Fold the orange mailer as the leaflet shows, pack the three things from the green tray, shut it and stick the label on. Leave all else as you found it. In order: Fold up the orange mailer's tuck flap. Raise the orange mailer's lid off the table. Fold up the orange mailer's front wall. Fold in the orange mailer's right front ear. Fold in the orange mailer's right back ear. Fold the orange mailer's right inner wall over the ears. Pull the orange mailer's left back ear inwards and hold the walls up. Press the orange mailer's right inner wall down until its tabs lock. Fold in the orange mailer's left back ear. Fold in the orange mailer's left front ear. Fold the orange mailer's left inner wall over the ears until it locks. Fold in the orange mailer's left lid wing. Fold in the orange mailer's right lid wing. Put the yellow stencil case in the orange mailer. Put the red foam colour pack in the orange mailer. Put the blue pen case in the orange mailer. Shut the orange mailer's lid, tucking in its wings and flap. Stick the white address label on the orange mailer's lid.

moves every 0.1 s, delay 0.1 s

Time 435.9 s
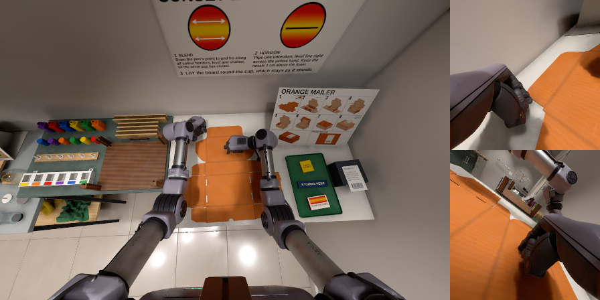C568 R504690323462593503408462507000t521544580i521550626m505543574r489540566l473537559e543642244 L471690355527596504458515411000t521456581i520456623m505457574r489460566l473462560e453636253

L500499499i501491503
Ri500504501 L499494499499500500500i501490503
L502483502495498502500
Ri500503500 L507475505490497505500i500499500
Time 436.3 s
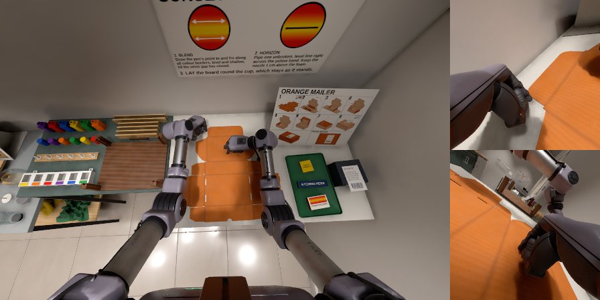C569 R504690323462593503408462507000t521544580i521551626m505543574r489540566l473537559e543642244 L471688355527596502457514411000t521456581i521449626m505457574r489460566l473462560e454635254

L511477507486497506500i500502499
L512485506485497507500i500502499
L508492504491498505500
hold
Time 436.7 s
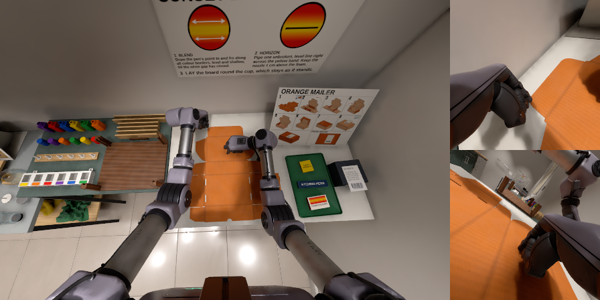C568 R504690323462593503408462507000t521544580i521550625m505543574r489540566l473537559e543642244 L475680357519597485461493408000t521456581i520454624m505457574r489460566l473462560e460627263

Li500498501
hold
hold
Lt500500508i501491503
